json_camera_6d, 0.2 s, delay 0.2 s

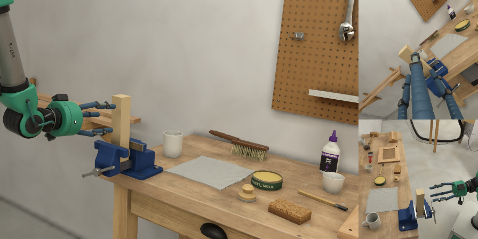R -235 -8 1336, 57 -3 82, 81 19 -55, 72. Camera 562, 6 -97 -24
{"arm": {"position": [-0.235, -0.008, 1.336], "rotation": [0.140, -0.981, -0.134, 0.811, 0.191, -0.553], "gripper": 0.072}}

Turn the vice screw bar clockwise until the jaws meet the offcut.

{"arm": {"position": [-0.258, 0.071, 1.306], "rotation": [0.277, -0.958, 0.077, 0.811, 0.191, -0.552], "gripper": 0.005}}
